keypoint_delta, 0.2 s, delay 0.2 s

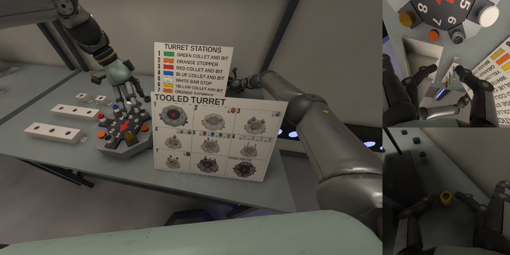R 187 472 742, -74 45 50, 56 -1 83, 35, tips 0 -27 145, 23 98 134, 0 25 147, -23 99 133. L -199 307 403, 32 95 1, -7 2 100, 36, tips 0 27 145, 23 -102 129, 0 -26 146, -23 -103 129. Base. Head -5 50. Camera 506, 0 77 64, 100 0 0

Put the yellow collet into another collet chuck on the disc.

R503499496498500497503500505t500499500i500501498m500500500r500502498 L500500500500500504501500495t500500500i500500500m500500500r500500500 B500500500 E500500
